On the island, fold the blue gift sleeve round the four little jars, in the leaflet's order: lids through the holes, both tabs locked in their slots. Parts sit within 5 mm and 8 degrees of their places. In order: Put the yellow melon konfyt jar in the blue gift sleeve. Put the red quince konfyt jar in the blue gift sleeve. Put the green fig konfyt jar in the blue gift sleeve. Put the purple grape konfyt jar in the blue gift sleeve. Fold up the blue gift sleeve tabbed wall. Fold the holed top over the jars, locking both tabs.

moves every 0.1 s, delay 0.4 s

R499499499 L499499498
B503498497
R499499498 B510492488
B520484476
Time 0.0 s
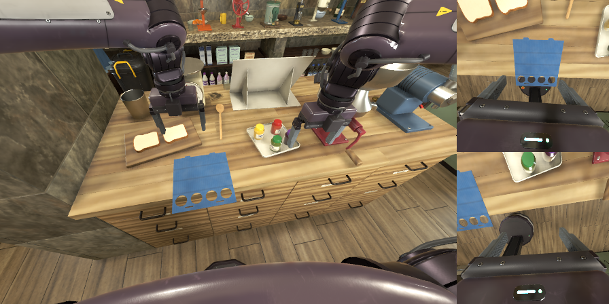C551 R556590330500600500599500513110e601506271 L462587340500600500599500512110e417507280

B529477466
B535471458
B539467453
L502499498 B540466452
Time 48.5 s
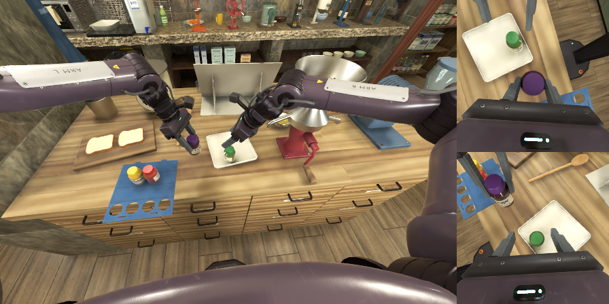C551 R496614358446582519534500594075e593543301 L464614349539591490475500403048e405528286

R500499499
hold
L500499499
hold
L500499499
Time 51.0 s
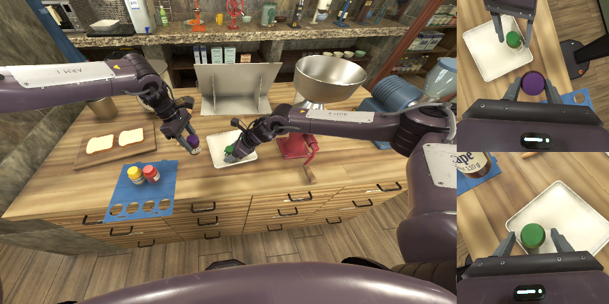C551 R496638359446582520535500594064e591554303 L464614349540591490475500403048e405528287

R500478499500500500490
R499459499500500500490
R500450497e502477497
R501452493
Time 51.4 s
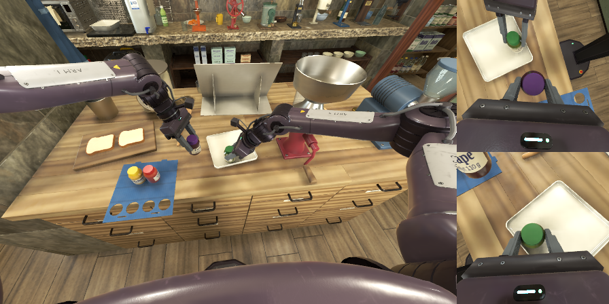C551 R497638359446582520535500594048e592554303 L464614349540591490475500403048e405528287

R506464480500497500500
R511479466500494500500
R514491458500494500500
R513498457500494500500
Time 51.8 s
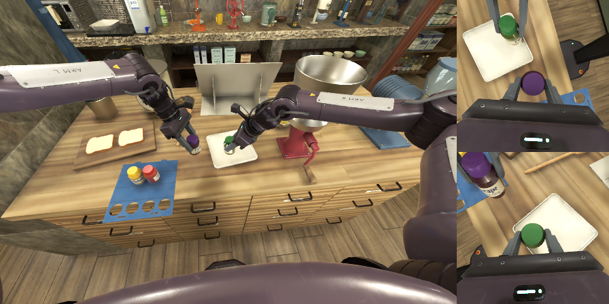C551 R497619358446582520535500594048e594545301 L464614349540591490475500403048e405528287

R508501472500496500500
hold
R499500499
hold
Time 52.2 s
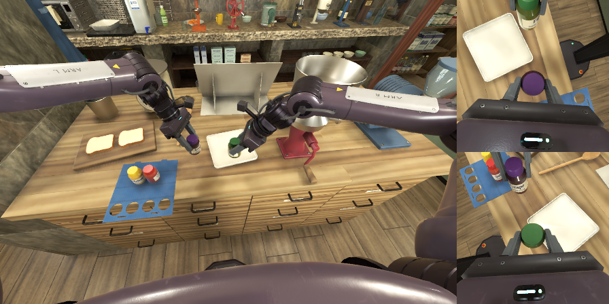C551 R502613341445582516527500596048e604544292 L464614349540591490475500403048e405528287

B500500501
B502504509
B504512524
B507520540
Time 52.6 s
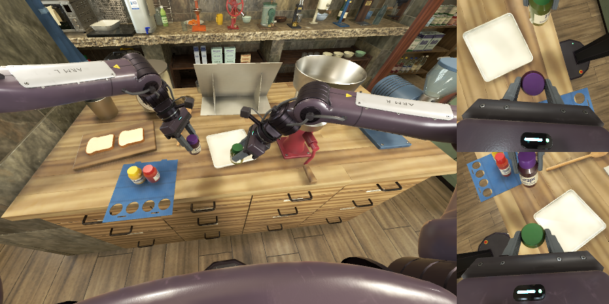C551 R503614339445582515526500597048e606545291 L464614350540591490475500403048e405528287

B509527554
B510531563
B510532565
B510531562
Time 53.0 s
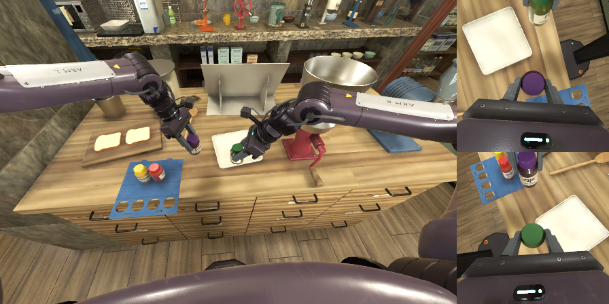C551 R502614339444582515526500597048e602545292 L463614350539592490475500403048e402528287

B509528556
B507521545
B505514530
L504499499500500501500 B502506513
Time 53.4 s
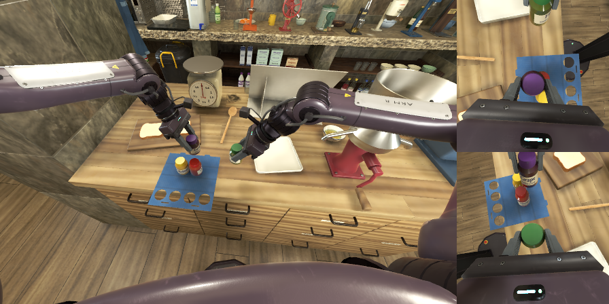C552 R503614339445582515526500597048e607545291 L464614349540591490475500403048e406528286

hold
hold
hold
hold
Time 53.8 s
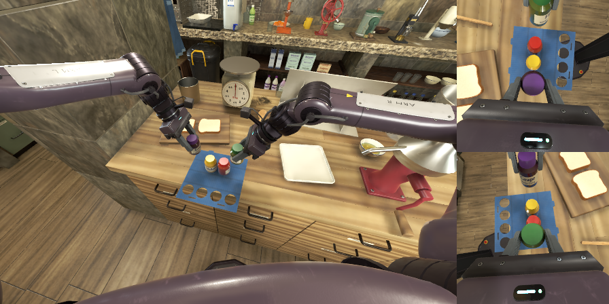C551 R504614339445583515526500597048e608545291 L465614349540591490475500403048e407528287

hold
hold
hold
hold
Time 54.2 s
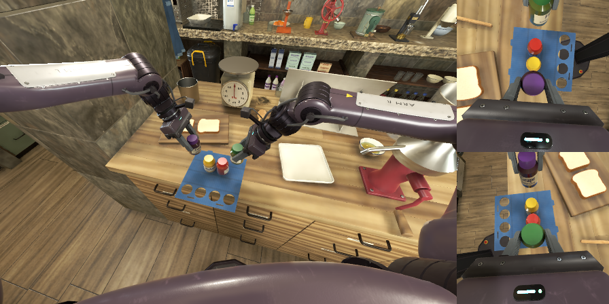C551 R503614339445582515526500597048e605545292 L464614350539592490475500403048e405528287

R502498498
R503498498500499501500
hold
hold
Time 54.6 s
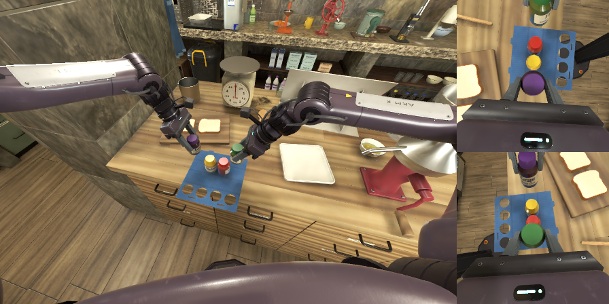C551 R503614339445582515526500597048e606545291 L464614350539591490475500403048e406528287

R500499498
hold
hold
hold
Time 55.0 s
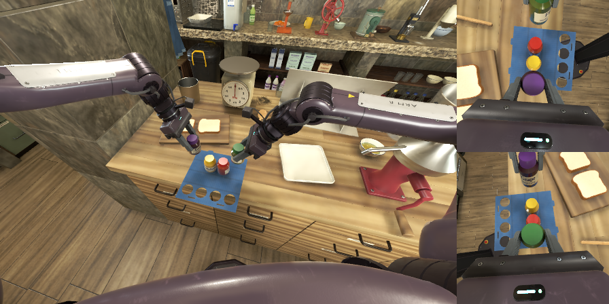C551 R504614339444582514525500597048e606545291 L464614350539591490475500403048e406528287

R499517499501500500500
R498536499
R499543499
R500540499
R500531499e493509506
R500521498
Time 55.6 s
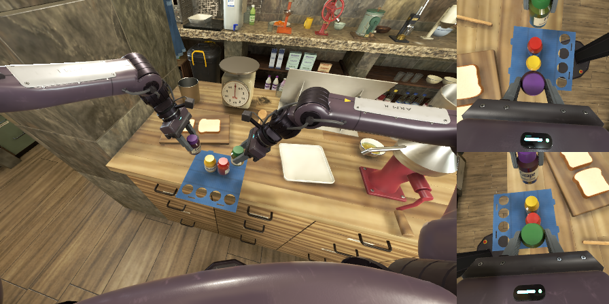C551 R503622339444582514525500597048e606548292 L464614350539591490475500403048e406528287

R500512499
R500507498500500500527 L499499498
R500502499
hold
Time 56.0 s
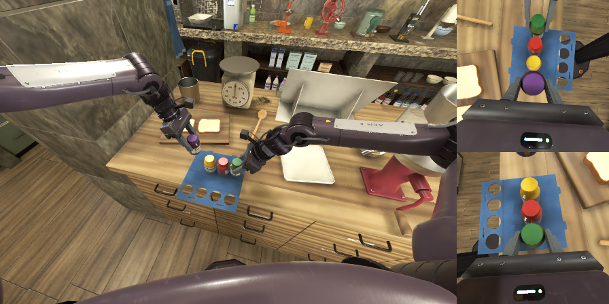C551 R503637339444582515525500597048e604553294 L464614350539591490475500403048e405528287

hold
hold
hold
R500496498
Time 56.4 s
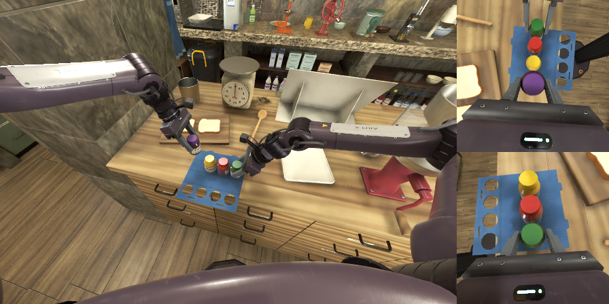C551 R503639339444582515525500597068e603554294 L464614350539591490475500403048e405528287

R500477500
R499459502500499499500
R499465503501494497500
R499480505503488495500
R499490506504485494500
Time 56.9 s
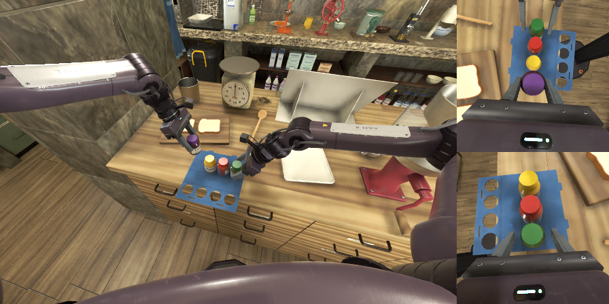C551 R504637339444582514525500597075e604553293 L464614350539591490475500403048e405528287

R499495506503484494500
R499497506503484494500e480486514
R500497506504484493500e481485513
R500497506504483493500
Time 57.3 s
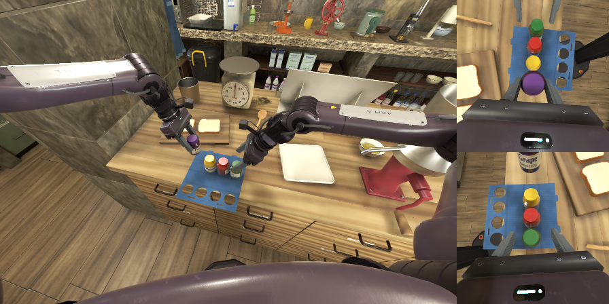C551 R503624342447584511513495599075e601547296 L464614350539592490475500403048e405528287

R500498507504483494500
R500498509504484494500
R500499509504484493500
R500500509504484493500
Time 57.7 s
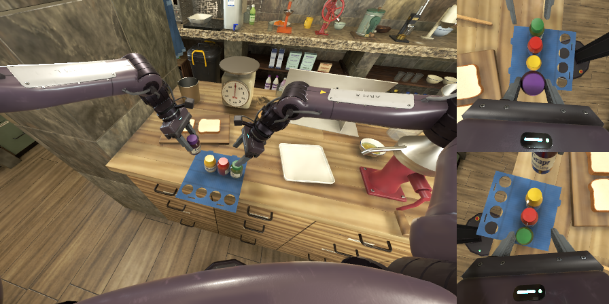C551 R503623345454589503487490599075e594541301 L464614350539591490475500403048e405528287

R500499510504484494494
R500500509504484494500
R500500508504484493489
R501500507504484493500
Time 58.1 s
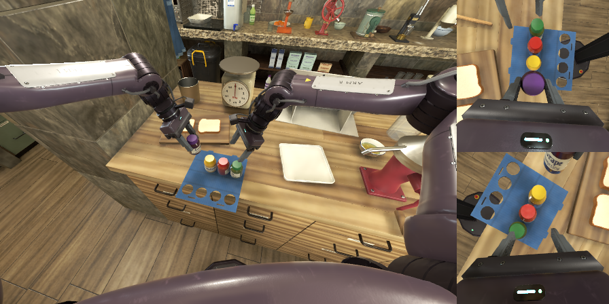C551 R503623349463593497461487591075e585537305 L464614350539591490475500403048e405528287

R501500507504484493483
R501501508504484494500e472490505
R501501508504484494495
R501500509504484494500
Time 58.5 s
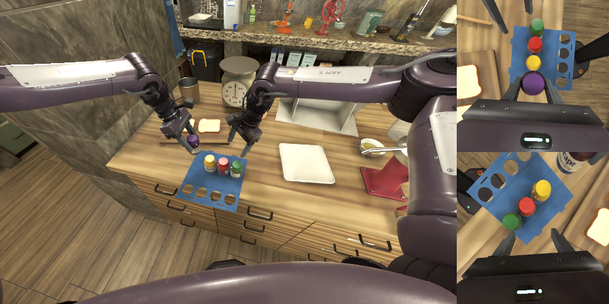C551 R503623354473596494438487577070e574533308 L464614349539591490475500403048e406528287

R501501509504484493494
R501502509504484493500
R500501509504484494495e477504503
R501500508504484494500e480506503
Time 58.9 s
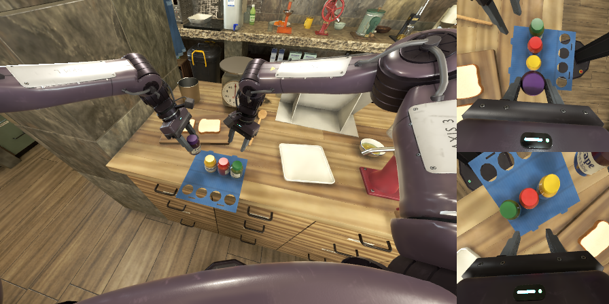C551 R504624358484599494419491558053e564529310 L464614349539591490475500403048e406528287

R502501507504486494500e482507503
R501501504503491496500e487506502
R501500501e493506502
R501499499500499500500
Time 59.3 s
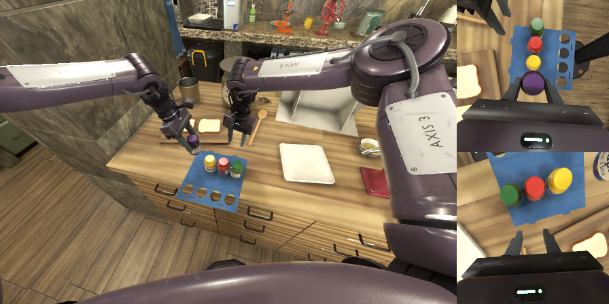C551 R504624363495600498407496536042e555528310 L464614349539591490475500403048e406528287

hold
hold
hold
L501517498
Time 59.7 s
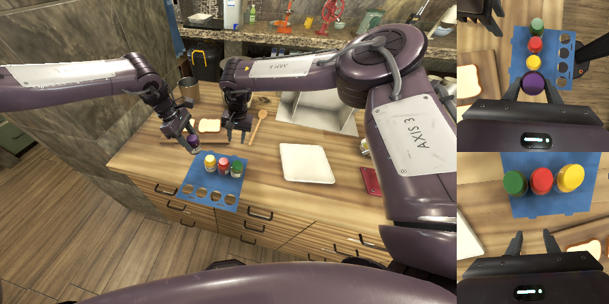C551 R504625365500600500403500525042e553530311 L464614349539591490475500403048e406528287

L501536497
L500544498
R500503500 L500541499
R501519499 L501531498
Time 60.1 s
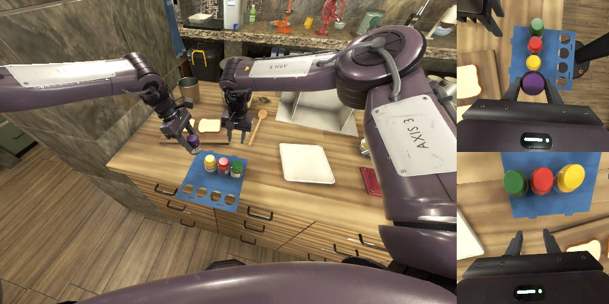C551 R504625365500600500403500524042e552530311 L464617350539591490475500403048e406529287

R501537498 L500521498
R501543498e493534508 L500512498
R501539499e494532506 L501507498
R501528499e494522503 L501505499
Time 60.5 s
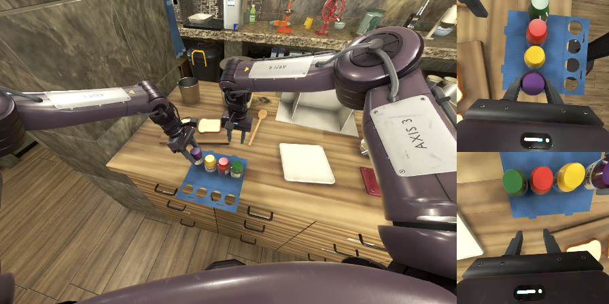C551 R504629365500600500403500524042e552532311 L464635349539591490475500403048e407539291

R501516498 L501506498
R500508497
R499505496
R500503496
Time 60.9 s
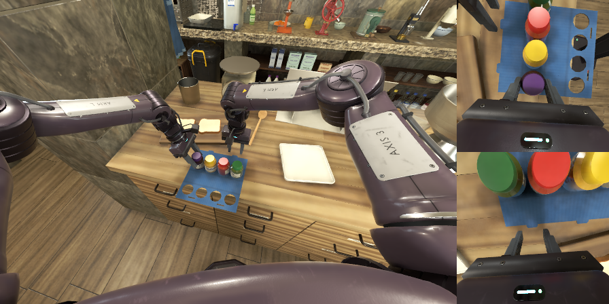C551 R504645365500600500403500524042e551543314 L464638349539591490475500403048e407541291

hold
hold
R500501498499500500495
hold
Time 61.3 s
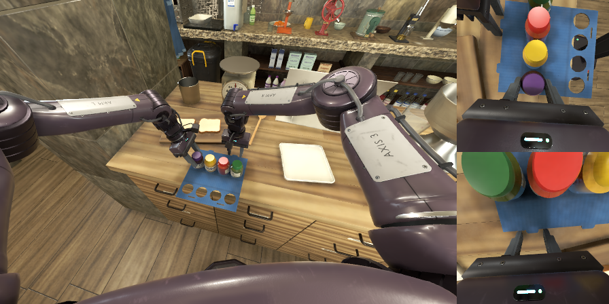C551 R504647365500600501403500524042e550544315 L464638350539591490475500403048e407542292

hold
hold
hold
R501501498500500500495
hold
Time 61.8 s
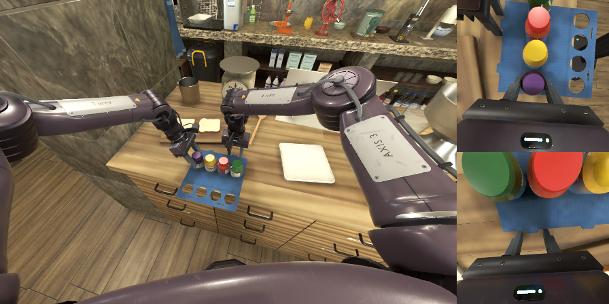C551 R504647365500600500403500524042e550544315 L464638350539591490475500403048e407542292

R501501498500500500495
hold
R500501498499501500495
hold
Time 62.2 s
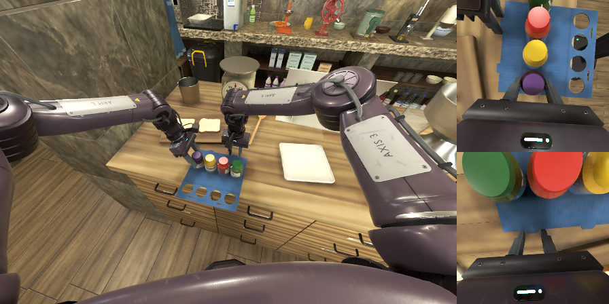C551 R504647365500600500403500524032e550544315 L464638350539591490475500403048e407542292

R500501498500500500495
hold
hold
R501500499501500500500
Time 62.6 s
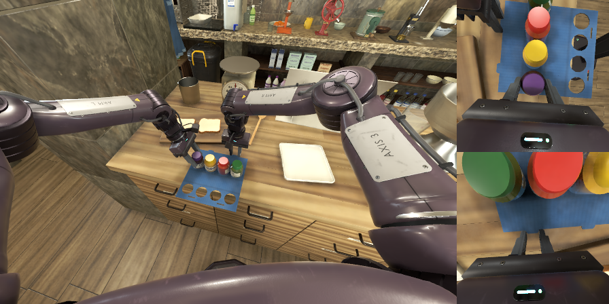C551 R504647365500600500403500525025e550544315 L464638350539591490475500403048e407542292

R501497499503500499500
R501494499508500498500
R501490499513500497500
R500488498516500496500
